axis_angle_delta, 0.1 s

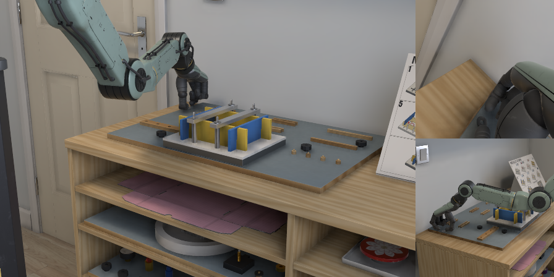R 739 366 16, 3 2 -100, 92 39 3, 13, tips 22 33 129, 23 79 130, 8 52 90, -13 48 80. Base. Camera -442 -1012 495, 64 70 -31, 74 -68 0

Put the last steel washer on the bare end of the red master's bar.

position: 0.0 -0.1 -0.5; rotation: 0.55 -0.84 -0.06 0.2; gripper: 1.4; thumb: 0.0 0.0 0.0; middle: 0.0 0.0 0.0; ring: 0.0 0.0 0.0
base: 0.0 0.0 0.0
